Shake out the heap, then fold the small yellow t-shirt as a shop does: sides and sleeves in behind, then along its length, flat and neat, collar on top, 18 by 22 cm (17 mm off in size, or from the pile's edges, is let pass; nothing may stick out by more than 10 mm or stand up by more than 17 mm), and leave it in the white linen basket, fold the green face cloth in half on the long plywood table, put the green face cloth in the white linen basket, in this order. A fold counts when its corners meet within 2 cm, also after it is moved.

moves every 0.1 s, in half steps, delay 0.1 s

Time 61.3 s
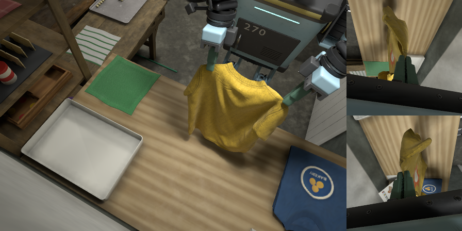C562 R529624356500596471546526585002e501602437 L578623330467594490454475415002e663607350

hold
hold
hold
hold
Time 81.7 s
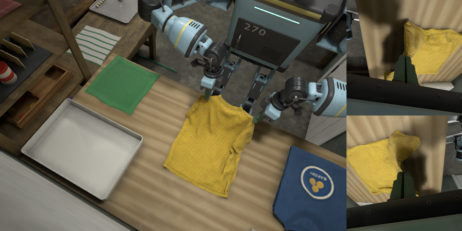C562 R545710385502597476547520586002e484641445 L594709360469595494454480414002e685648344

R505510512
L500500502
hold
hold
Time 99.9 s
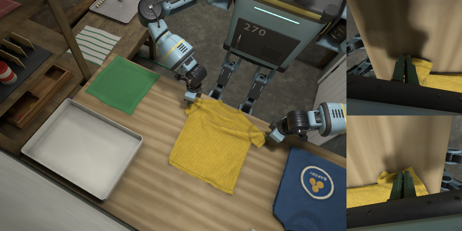C562 R529742399496600501535500594003e483653448 L620741354492599508432501426004e696658349

R504462498511500528500 L494466502477502475500
R504466498511500528500 L494472502477502473500
R502476500507500522521e528480459 L496478502479500477520
R498486500505500512500 L500486500
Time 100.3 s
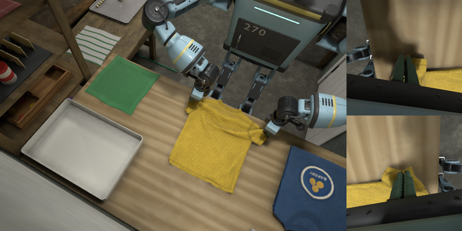C562 R530734398476597509535500594003e489648438 L619734355511599491432501427004e684655345

R496492502502500504534 L504492498498500496534
R494488502 L508490494500500500500
R494480502498502496500 L506480490500498502500
R496472502495506488500 L503470488502494504500e516476501
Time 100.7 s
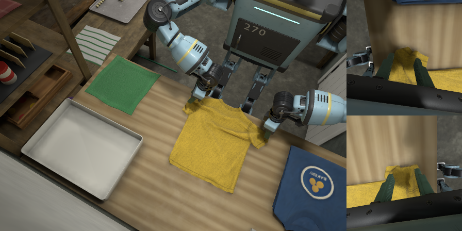C562 R529731399471595511535500594044e490646435 L619732354516598486432500426044e681653344

R498468502493508480500 L501464488506492506500
R498466500491508478500 L499462488506492508500
R500472502493508482500 L500470490506492506500
R500484500496504490500 L500482494
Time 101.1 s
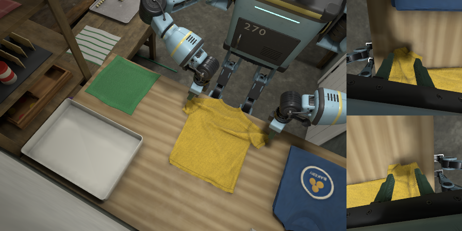C562 R528724399483598507540500592044e485642444 L620724352512599490436500423044e686649345

hold
R500502500
hold
L500500500
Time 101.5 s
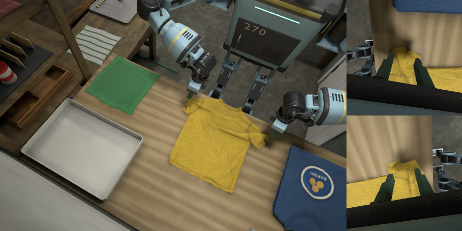C562 R528722399487599505541501591044e483642447 L620722351511599492438501422044e687648345

hold
B500502497
B500508489
B500515480
B501521472
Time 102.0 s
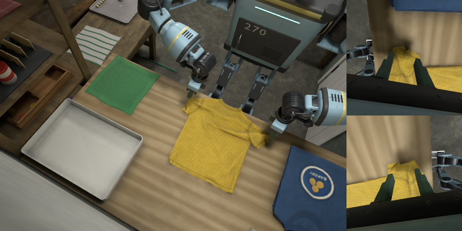C562 R529722400487599505543501590044e484642448 L619722350511599491436501423044e686648343

B502526465
B503531459
B503533455
B503534453
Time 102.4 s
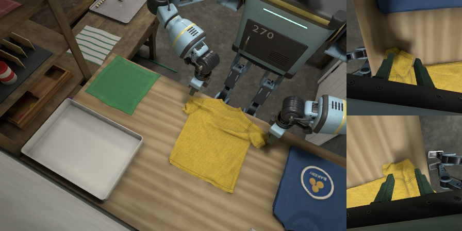C562 R532722404488599507553501585044e492642455 L616722344510599490428501431044e683648331

B503534453
B503533455
B502530459
B502526464
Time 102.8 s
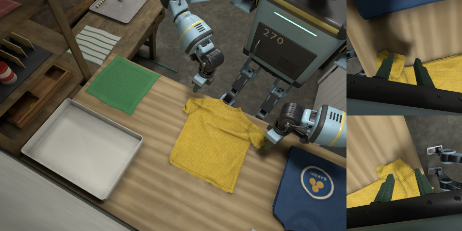C562 R537722407489599508564501577044e504642464 L612722337509599489419501441044e676648315

B501521471
B501516479
B501509488
hold
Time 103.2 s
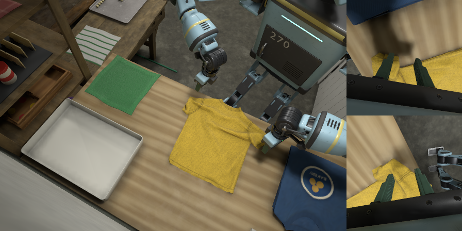C562 R540722409490599509570501572044e513642469 L609722333508599488415501448044e670648305

hold
hold
hold
hold
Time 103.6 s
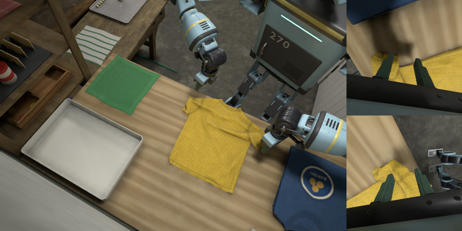C562 R540722410490599509570501571044e514642470 L609722333508599488415501448044e670648304

hold
hold
hold
R500498500 L500498500
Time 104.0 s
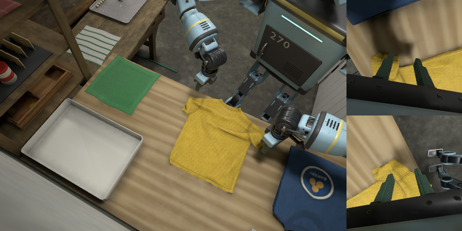C562 R540722410490599509570501571044e514642470 L609722333508599488415501448044e670648304

Re496504500 Le500504496
R500498500e492510500 L500498500e500510494
Re490516502 L500498500e500516490
R498494498e490514502 Le502516490
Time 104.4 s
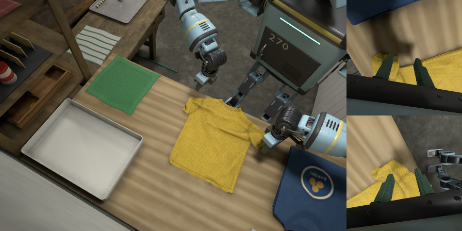C562 R540722410490599510570500571044e513643470 L609722333508599488415501448044e670649304

Re488520503 Le501522488
Re488524503 Le499526488
Re488526501 Le499530488
Re488526501 Le499528488
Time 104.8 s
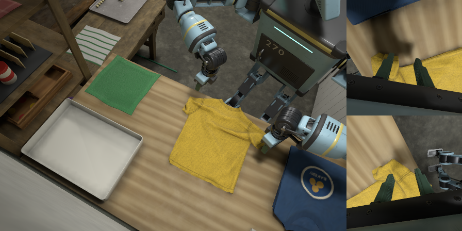C562 R540722410490599509570500571044e510648470 L609722333508599488415501448044e670654301

Re490530500 Le500530490
R498498500e492526502 Le500528492
Re494522500 Le498524494
R500502500e494524500 Le498524494
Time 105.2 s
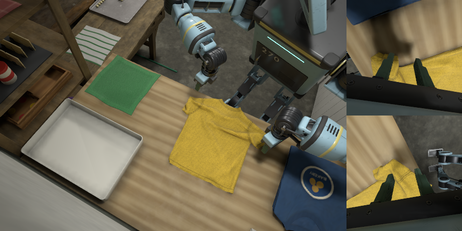C562 R540722409490599509570501571044e508653471 L609722333508599488415500448044e670660299

Re496522498 Le498522494
R500500500e496522498 Le498522494
Re496526500 L500502500e498526494
R498500500500500502500e496524500 Le498524494
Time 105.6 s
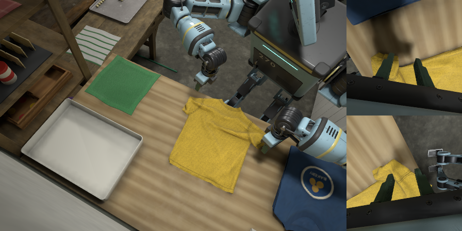C562 R540722409490599509570500571044e507658471 L609722333508599488415500448044e669665298

R498502500e498524498 Le496524496
Re498520500 Le500522496
Re498514500 Le500518496
R500500500 L500502500
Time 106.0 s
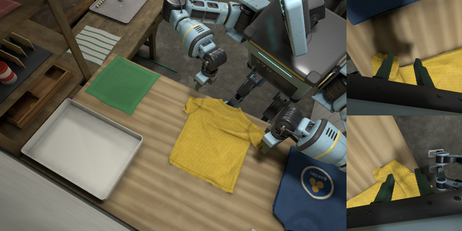C562 R540722409489599509570501571044e506664471 L609722333508599488415500448044e668670297

Re498510500 Le498508498
R500502500
hold
hold
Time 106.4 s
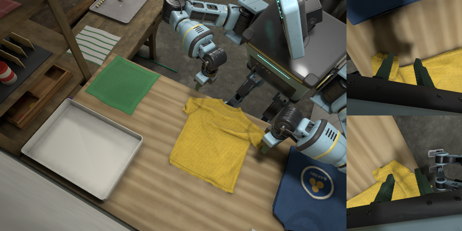C562 R540722410489599509570501571044e506665471 L609722333508599488415500448044e668672297

hold
R520504489498516498503 L485506481504514502497
R541506476496530496504 L468508461508528502496
R556506465494536496500 L460510448510534502500
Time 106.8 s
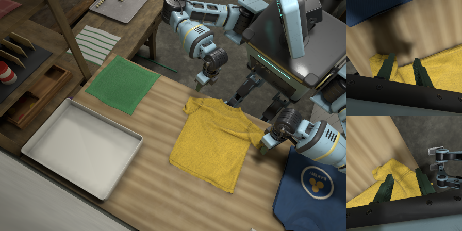C562 R543722408491599509575501566048e506665469 L607722330506599489411501454040e669672297

R562506463494536496500 L453512444510536504497
R566506463494536494500e513492437 L449514442508536504500
R570508461494536494505 L449514440508534504500
R570508459494536496500 L451514444508534504500
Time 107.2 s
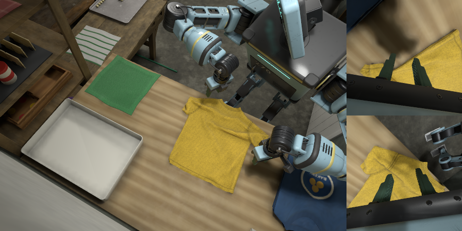C562 R556723400496600506590501543053e508664457 L596725318503600495402502479037e668675297

R568510459494536496500 L456516450508534504500
R564508461492536496500 L458518458504532504500
R560510465492536496500 L462520462502530502497e472504503
R557512467496536496500 L462522466500528500500e472502503
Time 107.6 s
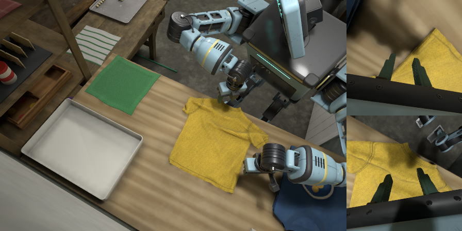C562 R571725391499600501598501518053e513664442 L587728308500600500400500503037e663678297

R553516468498534498500e531500443 L464526466498528500500
R553520470500532500500e533498442 L465528468498528502500
R553522470500532500500 L467526471500528502500
R551528472500532500500 L471528473500528500500
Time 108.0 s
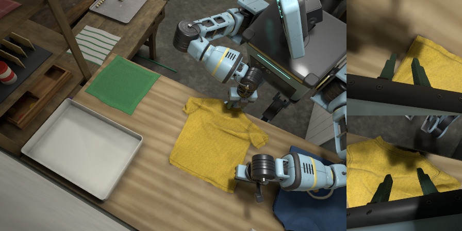C562 R583729384500600500600500493053e519664430 L579734301500600500403500524034e657679298

R547530474500532500500 L471528475500528500500
R545528474498534500500 L475522479500528500500
R541524476498534500500 L481518483500526500500
R535522480500532500500 L488510491498516502500
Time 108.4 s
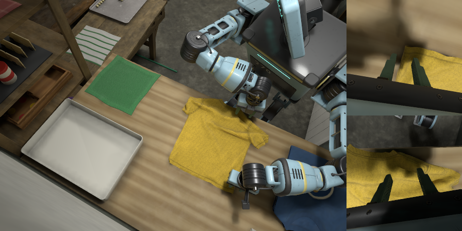C562 R593735378500600500595500468053e527667419 L573739296501600501410500543034e650682300

R529518483500530500500
R518510489498518500500 L500500500
L500500500500500500500
R500500502500500498500 L500500500
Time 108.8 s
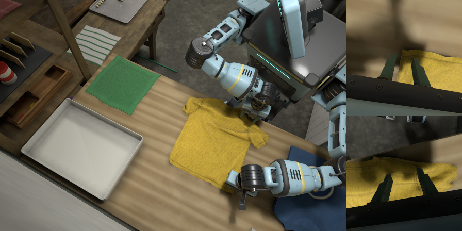C562 R598738375500600500588500452053e532670413 L573740295500600500412500548034e649683300

hold
R500502500
R500512500e502500498 L500508502
R500522500 L498518504
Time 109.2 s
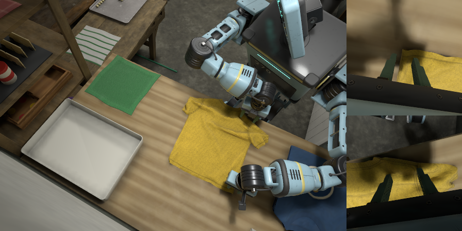C562 R598739375501600500588499452053e532670413 L573740295500600500412500548034e649683300

R500528500 L498522504
R500530500 L498520502
R500528500 L500522502
R500522500 L500520502e498502502
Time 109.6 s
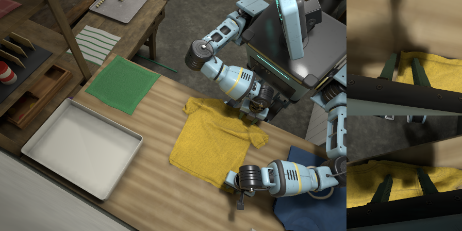C562 R598745375501600500588499453053e532672412 L572745296500600500412500548034e649685300

R500512500
hold
hold
hold
L498506502500500498491
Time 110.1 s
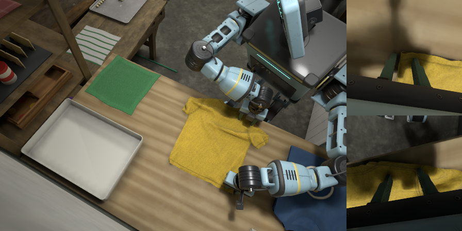C562 R598746375500600500588500453053e532673412 L572746296500600500412500548033e649685300

L494506504500500498483
L492506504
L496506502500500498493
L496506502
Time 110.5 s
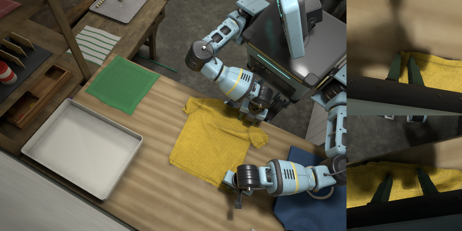C562 R598746375500600499588500453053e533673412 L571746297500600500412500548011e647685301

L496504502500500500497
L496504502
L496504502502500500495
L496504502
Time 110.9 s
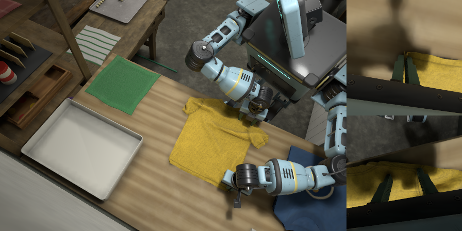C562 R598746375500600500588500453053e533673412 L570746297500600500412500548003e647685301

L496504502
hold
L498502502
hold
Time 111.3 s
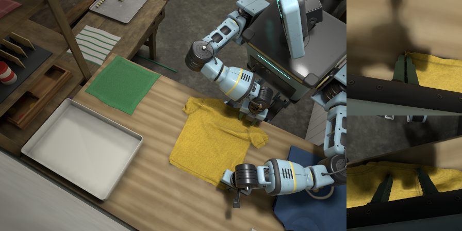C562 R598746375500600500588500453053e533673412 L569746297500600500412500548003e646686301

L500502500
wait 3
L496500492
L493498486
L491496482
L491494482
